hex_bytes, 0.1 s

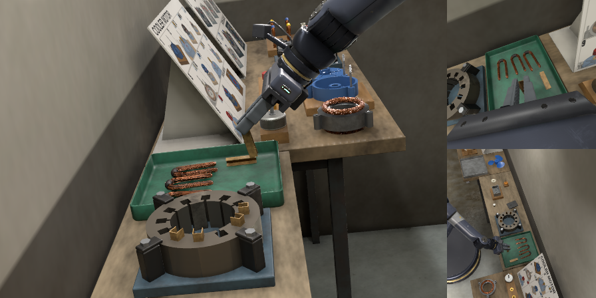R -10 340 944, -72 68 9, 10 -3 99, 12. Camera 446, -5 37 93, 99 14 0

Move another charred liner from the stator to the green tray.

79A87185782D7FC7DBE96
